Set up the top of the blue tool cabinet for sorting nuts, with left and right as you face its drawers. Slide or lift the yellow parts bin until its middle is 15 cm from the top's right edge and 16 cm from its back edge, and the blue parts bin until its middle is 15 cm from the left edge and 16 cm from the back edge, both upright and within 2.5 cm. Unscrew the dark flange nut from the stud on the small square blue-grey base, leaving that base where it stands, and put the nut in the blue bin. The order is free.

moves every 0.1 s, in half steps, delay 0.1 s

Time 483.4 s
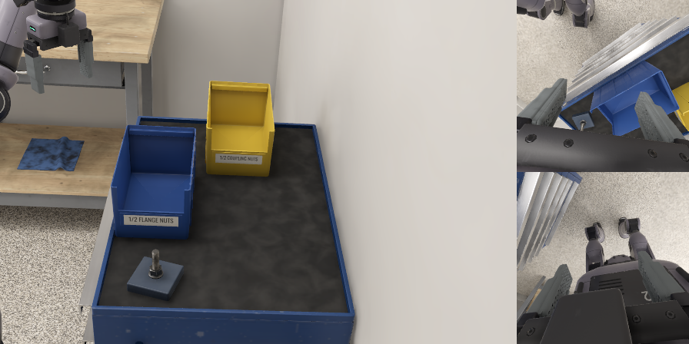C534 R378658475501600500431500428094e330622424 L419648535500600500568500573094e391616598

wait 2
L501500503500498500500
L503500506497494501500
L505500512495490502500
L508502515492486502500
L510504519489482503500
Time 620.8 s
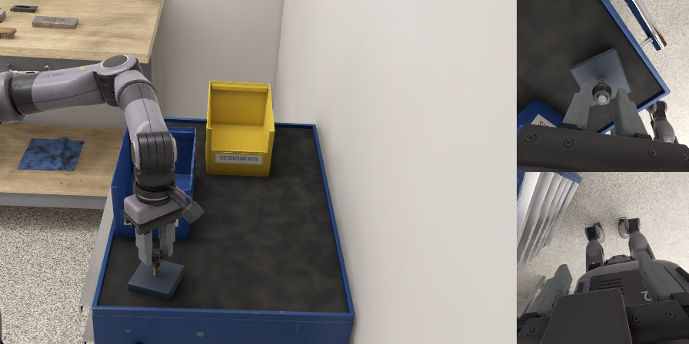C534 R378658475501600500431500428094e330623424 L468703477500600500412500453033e444651545

L500500500501618498500
L500500500500616500500e500502500
L500500500500618500500
L500500500499618497500
L500500500499618497500
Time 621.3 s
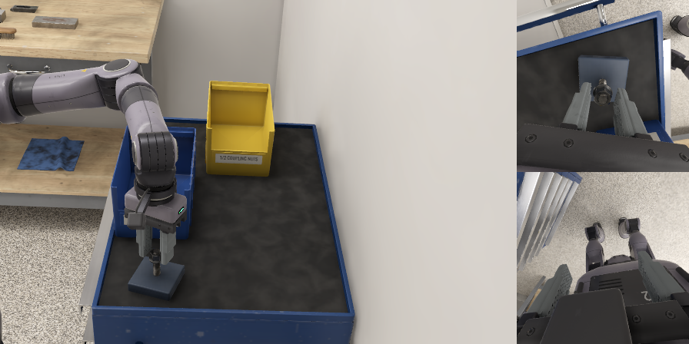C534 R377658475501600500431500428094e330623424 L468703477500600500419500558033e444653545

L500500500500620500500
L500500500500618500500
L500500500501618498500e500500500
L499500502501618498500
L500500500500618500467
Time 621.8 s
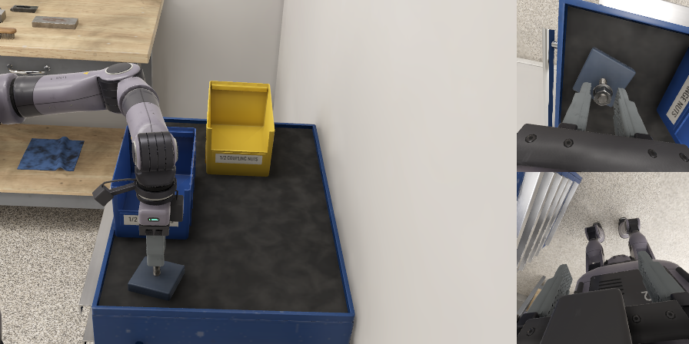C534 R377658475501600500431500428094e330622424 L468702477500600500518500598033e445654545

L500502500500602500500
L500500500501576498500
L500500500500498500500
L500500500500422500500e498490499
L500502500499388502500
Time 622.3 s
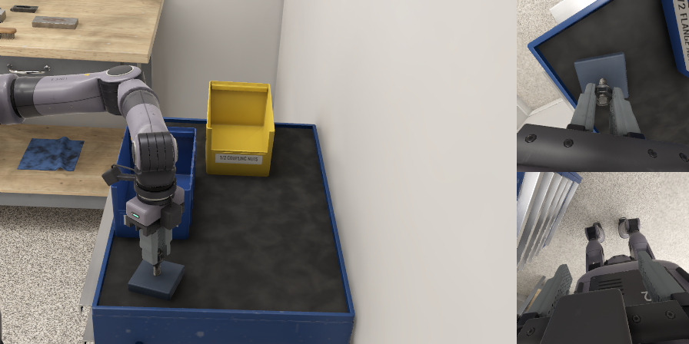C534 R378658475501600500431500428094e330622424 L468703477500600500541500591022e445655545

L500506500499384502500
L500506500499380502500
L500506500502380501500
L500506500501380503500
L500506500499382502500e499492502
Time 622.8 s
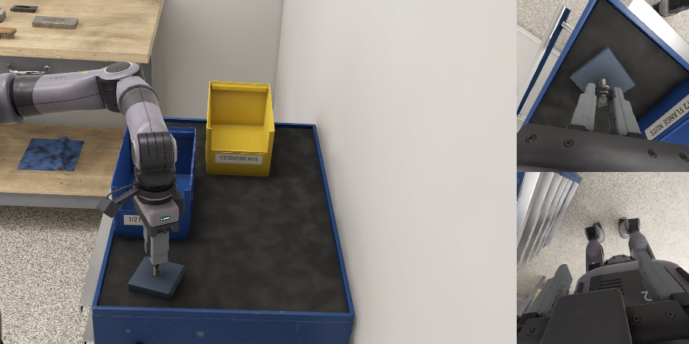C534 R377658475501600500431500428094e330622424 L468703477500600500436500577022e445654545

L500506500500382500500
L500506500502380501500
L500506500501382503500
L499506502499382502500
L499506502500382500500e497490501
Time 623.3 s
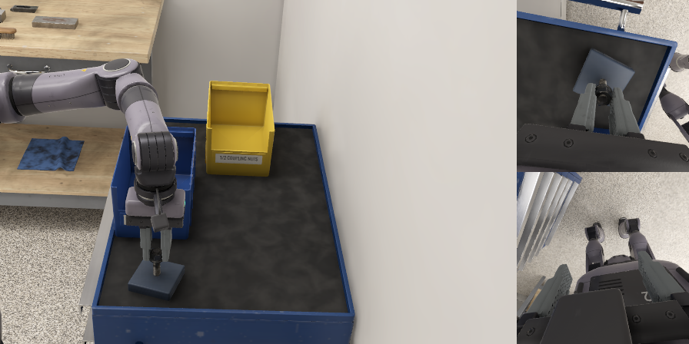C534 R377658475501600500431500428094e330622424 L469703477500600499403500477022e444652545

L499506502501380503500
L500506500501380503500
L500506500501382503500
L500506500501382503500
L500506500501380503500e497488496
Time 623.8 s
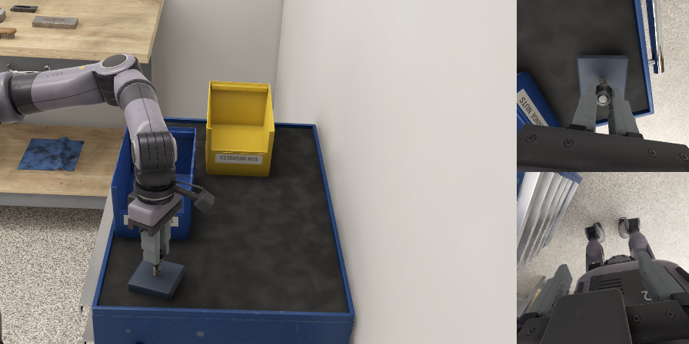C534 R377658475501600500431500428094e330623424 L468703477500600500478500402020e443650545

L500506500501380503500
L500506500501382503500
L500504500499384502500
L500502500499384502513
L500502500501396503500
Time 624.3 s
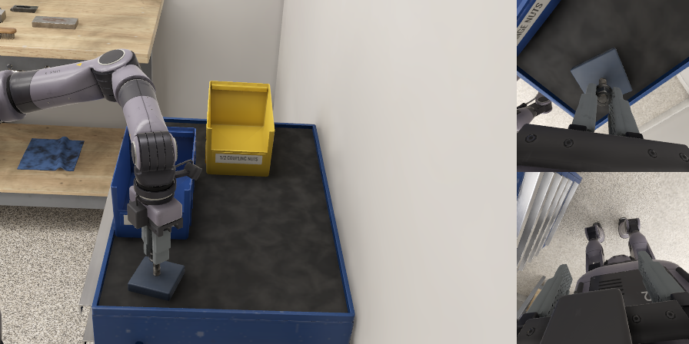C534 R377658475501600500431500428094e330622424 L468702477500600500578500438020e443647545

L500502500502416501500
L500502500500450500500
hold
hold
hold
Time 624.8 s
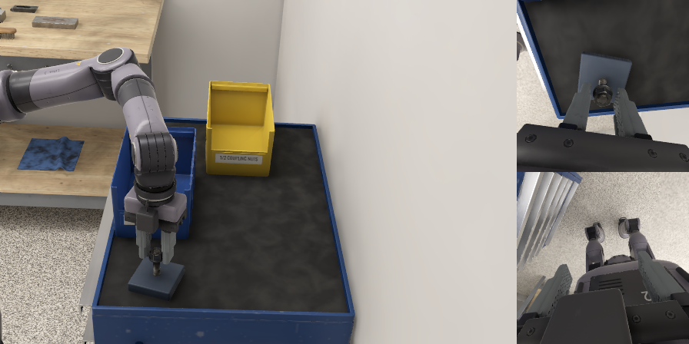C534 R377658475501600500431500428094e330622424 L468703477500600500596500473033e443647545

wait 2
L500498500500548500500
L500498500500598500500e500502500
L500500500500618500500
L498500499500618500500
L500500500501618498500
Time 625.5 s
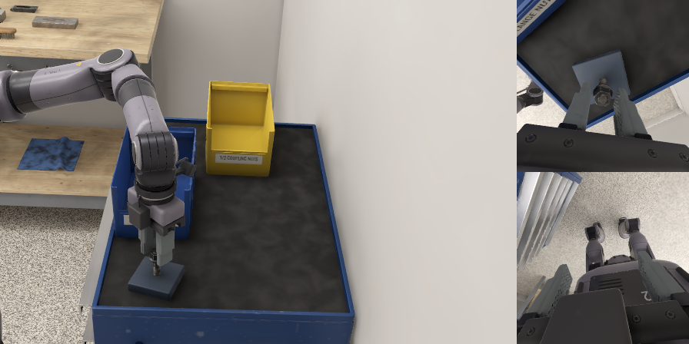C534 R378658475501600500431500428094e330623424 L468702477500600500556500417033e443648545

L502500501499618497500
L500498500498618499500
L500498500500618500500e501504503
L500500500501618498500
L500500500501618498500
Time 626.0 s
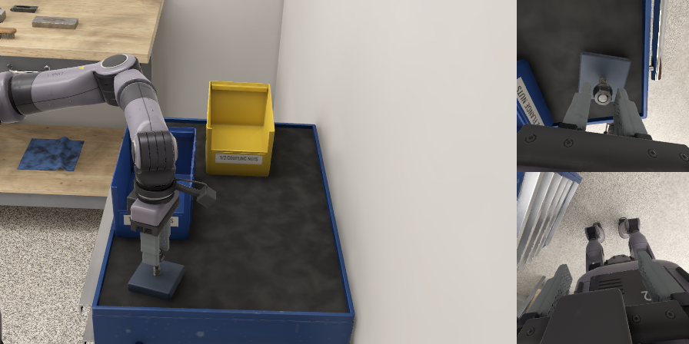C534 R378658475501600500431500428094e330622424 L469702477500600500450500413033e444650545

L500500500500618500500
L501498498500618500500
L500500500498618499500e502504501
L500500500498618499500
L500500500501616498500
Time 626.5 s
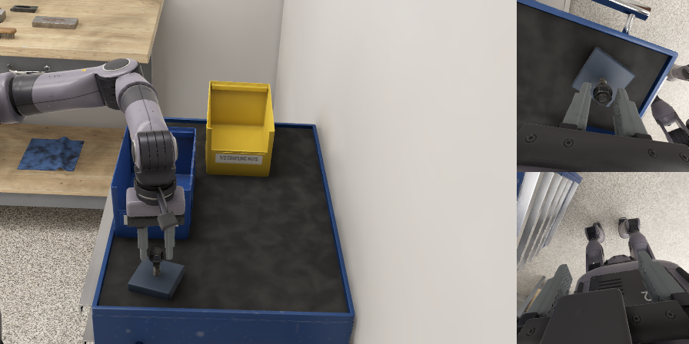C534 R377658475501600500431500428094e330623424 L468702477500600500400500507033e444652545

L500500500501618498500
L500500500500618500500e500502500
L500500500500620500500
L500500500498618499500
L500500500498618499500
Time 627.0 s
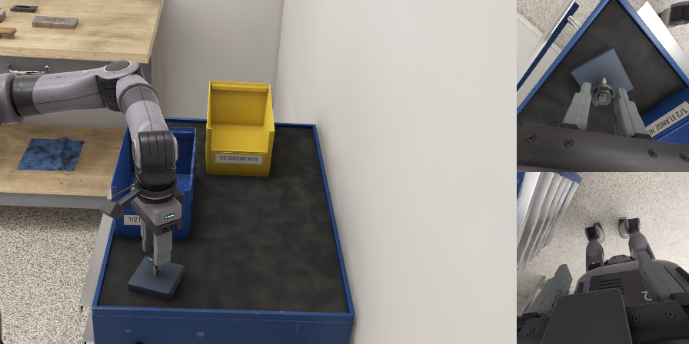C534 R377658475501600500431500428094e330623424 L468702477500600500462500593033e444654545

L500500500501618498500
L500500500501614498467
L500500500501604498500e499498502
L500500500500576500500
L500500500500498500500
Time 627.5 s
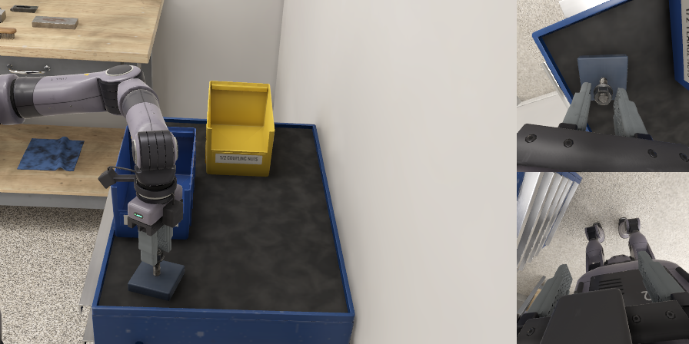C534 R378658475501600500431500428094e330622424 L468702477500600500560500580033e445655545

L500502500500424500500
L500504500500388500500
L500506500499382502500
L500506500499382502500e499494502
L500506500499382502500
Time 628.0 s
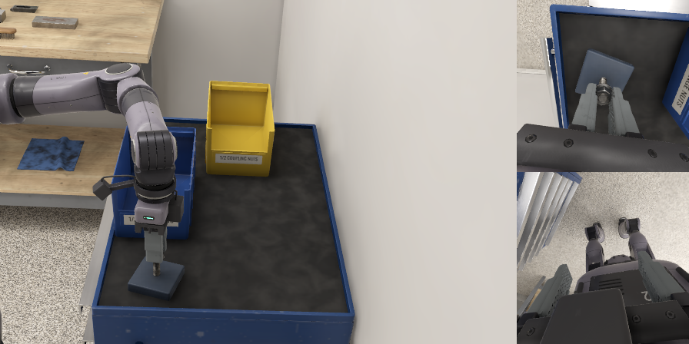C534 R377658475501600500431500428094e330622424 L468702477500600500487500599020e445654545

L500506500499382502500
L500506500499382502500
L500506500499380502500
L500508500499380502500e498490499
L500508500499382502500
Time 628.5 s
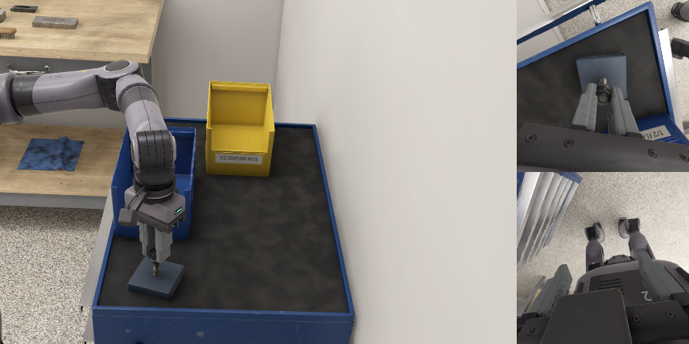C534 R377658475501600500431500428094e330623424 L468702477501600500405501531020e444652545

L500508500501382503500
L500508500501382503500
L500508500499382502500
L500508500499380502500
L500508500499380502500e498490499
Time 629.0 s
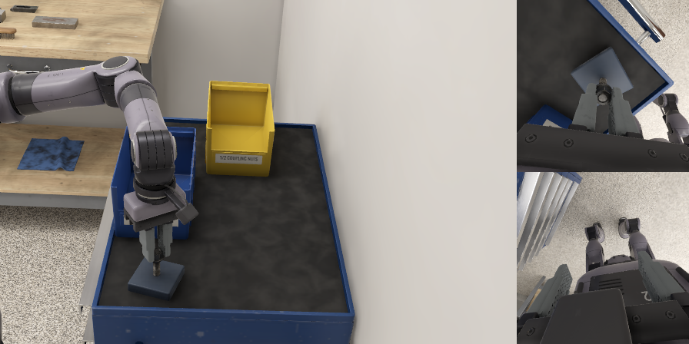C534 R377658475501600500431500428094e330623424 L468702477501600500430501428020e444651545

L500508500501382503500e496488498
L500508500501382503500
L500508500499382502500
L500508500499380502500
L500506500501380503500
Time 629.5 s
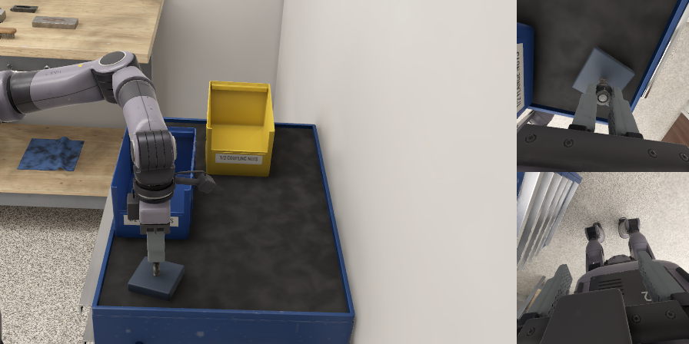C534 R377658475501600500431500428094e330622424 L468702477501600500534500406020e443648545

L498504499501384503513
L498504499499396502500e496488500
L498504499499414502500
L500502500499450502500
L500498500
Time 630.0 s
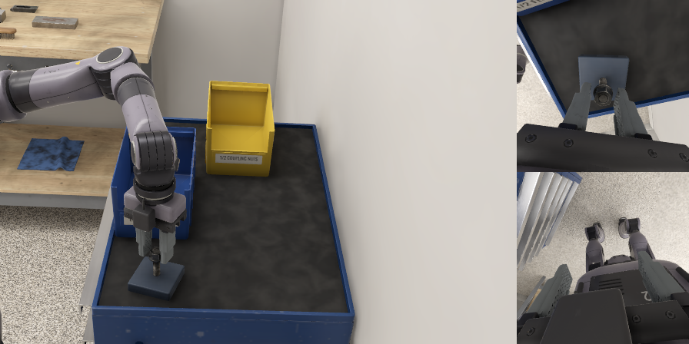C534 R378658475501600500431500428094e330623424 L468702477500600500596500471033e442646544

L500500500500498500500
L500500500
hold
hold
L500500500500550500500
L500500500500600500500
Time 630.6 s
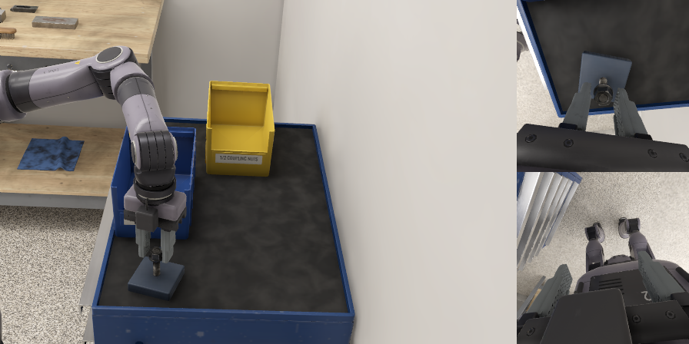C534 R378658475501600500431500428094e330623424 L468702477500600500595500469033e442646544

L500500500500616500500
L502500501500618500500
L502500501500618500500e502506501
L500500500498618499500
L500498500498616499500
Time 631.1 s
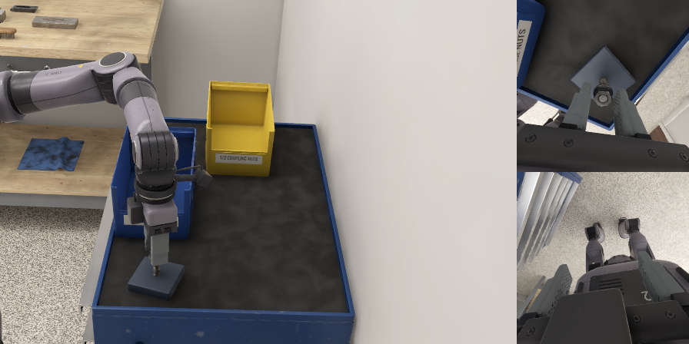C534 R378658475501600500431500428094e330622424 L469702477500600501515501401033e443649545

L500500500501618498500
L500500500501620498500
L500500500500618500500e500502500
L500500500500618500500
L501498498498618499500
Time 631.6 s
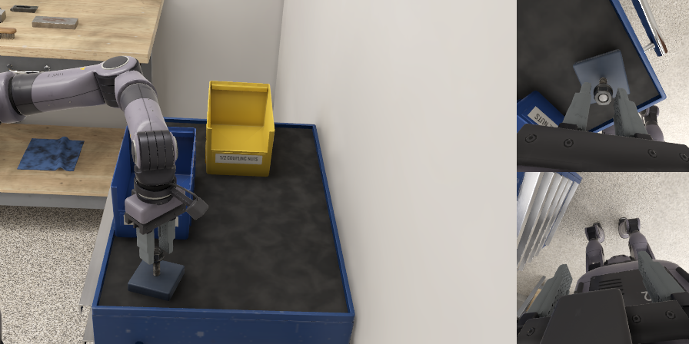C534 R378658475501600500431500428094e330623424 L469702478500600501418500443033e444651545

L500500500498618499500
L500502500501616498500
L500500500501618498500
L500500500500620500500e501500498
L502500501500618500500
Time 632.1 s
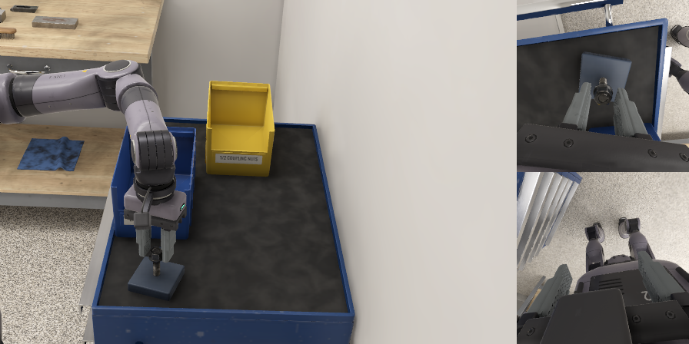C534 R378658475501600500431500428094e330622424 L468702477500600500413500549033e444653545

L500498500499618497500
L500500500501618498500
L500500500500618500500
L500502500500618500500
L500500500501616498467
